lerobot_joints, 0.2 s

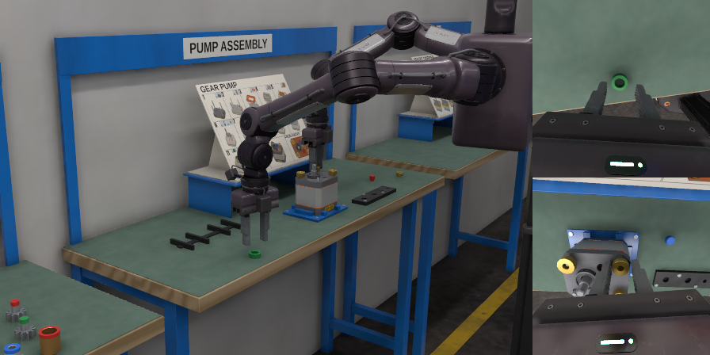R joints 109 5 -128 76 -59 26 -16, 552 -41 978, 0 -1 -100, -5 -100 1, 30. L joints 98 53 -125 77 -63 11 -91, 523 406 898, 0 0 -100, -42 -91 0, 43. Torso joints 791. Base. Camera -177 1721 1444, 44 -86 -26, -89 -46 1
{"right_j1.pos": 109.0, "right_j2.pos": 5.2, "right_j3.pos": -127.6, "right_j4.pos": 75.8, "right_j5.pos": -59.4, "right_j6.pos": 26.5, "right_j7.pos": -15.7, "right_grip.pos": 28, "left_j1.pos": 98.0, "left_j2.pos": 53.5, "left_j3.pos": -125.1, "left_j4.pos": 76.8, "left_j5.pos": -62.7, "left_j6.pos": 10.9, "left_j7.pos": -90.5, "left_grip.pos": 39, "t1.pos": 791.1, "forward.pos": 0.0, "left.pos": 0.0, "turn_left.pos": 0.0}

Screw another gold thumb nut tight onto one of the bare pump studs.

{"right_j1.pos": 109.8, "right_j2.pos": 5.4, "right_j3.pos": -128.8, "right_j4.pos": 76.7, "right_j5.pos": -57.4, "right_j6.pos": 27.0, "right_j7.pos": -43.7, "right_grip.pos": 28, "left_j1.pos": 98.1, "left_j2.pos": 53.5, "left_j3.pos": -125.1, "left_j4.pos": 76.8, "left_j5.pos": -62.7, "left_j6.pos": 10.9, "left_j7.pos": -90.5, "left_grip.pos": 39, "t1.pos": 791.0, "forward.pos": 0.0, "left.pos": 0.0, "turn_left.pos": 0.0}
